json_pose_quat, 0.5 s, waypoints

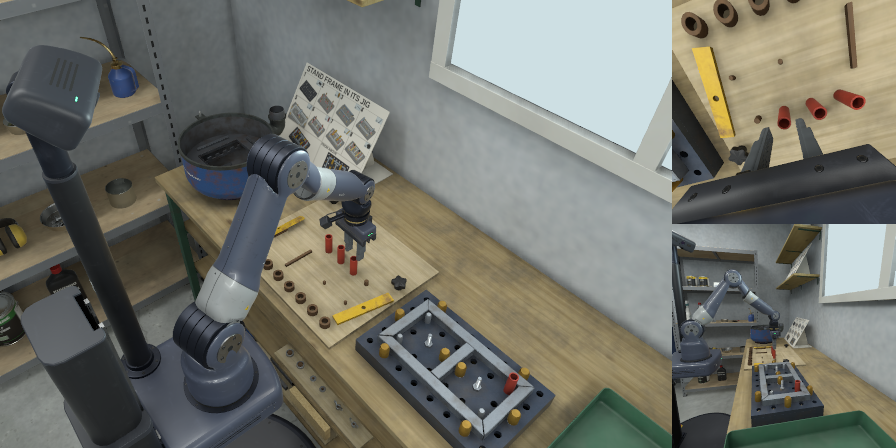R 536 104 101, 0 0 -100, 0 100 0, 35. Base. Camera -157 -660 1169, 46 56 -68, 78 -63 1
{"arm": {"position": [0.536, 0.104, 0.101], "rotation": [0.001, -0.001, 1.000, 0.001], "gripper": 0.035}, "base": [0.000, 0.000, 0.000]}

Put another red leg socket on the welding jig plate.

{"arm": {"position": [0.536, 0.102, 0.061], "rotation": [0.000, -0.001, 1.000, 0.001]}}
